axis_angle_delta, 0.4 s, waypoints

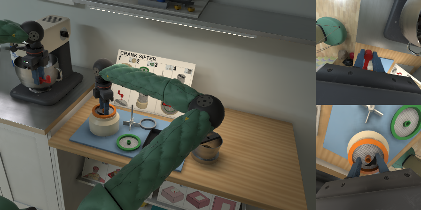R 756 -208 119, 0 0 -100, -85 -52 0, 42. L 735 61 255, 0 0 -100, 97 -25 0, 23. Camera -309 -424 872, 84 -2 -55, 4 -100 9

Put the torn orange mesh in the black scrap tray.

right position: 0.0 0.0 0.0; rotation: 0.49 -0.44 -0.75 0.2; gripper: 0.0
left position: 0.0 0.0 0.1; gripper: 0.0
